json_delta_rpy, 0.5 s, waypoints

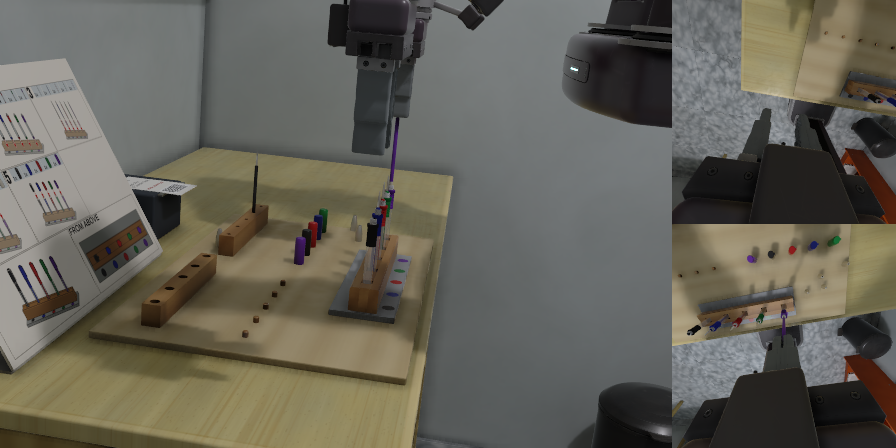R 362 -102 237, 0 0 -100, 2 -100 0, 1. L 345 320 256, 0 0 -100, 1 -100 0, 34. Base. Camera 256 1071 369, 15 -96 -25, -98 -17 9

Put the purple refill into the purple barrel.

{"right": {"position": {"x": 0.0, "y": 0.4, "z": -72.3}, "rotation": {"roll": -0.1, "pitch": 0.2, "yaw": 0.0}, "grip": 0.00}, "left": {"position": {"x": 0.5, "y": -0.4, "z": -0.1}, "rotation": {"roll": 0.0, "pitch": -0.1, "yaw": -0.3}, "grip": 0.35}, "base": {"forward": 0.4, "left": -0.2, "turn_left": 0.0}}
